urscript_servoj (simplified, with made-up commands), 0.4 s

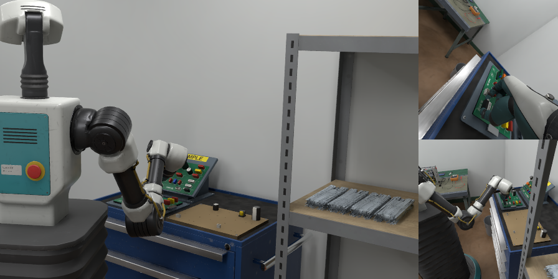R joints 24 10 102 39 -95 -50, 526 -202 30, 17 -5 -98, 50 87 4, 10, tips 16 29 124, 16 64 126, 6 45 64, -10 42 57, -21 42 52. Torso joints 452. Base. Camera -1264 -537 590, 98 8 -18, 8 -100 3
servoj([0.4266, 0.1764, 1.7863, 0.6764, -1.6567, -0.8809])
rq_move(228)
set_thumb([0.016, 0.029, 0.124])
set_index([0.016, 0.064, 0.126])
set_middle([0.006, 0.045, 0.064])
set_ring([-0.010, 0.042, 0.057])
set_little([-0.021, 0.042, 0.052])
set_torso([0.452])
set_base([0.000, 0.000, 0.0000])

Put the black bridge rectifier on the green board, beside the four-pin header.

servoj([0.4149, 0.1838, 1.7836, 0.6902, -1.6338, -0.8860])
rq_move(255)
set_thumb([0.016, 0.036, 0.123])
set_index([0.017, 0.056, 0.123])
set_ring([-0.011, 0.042, 0.057])
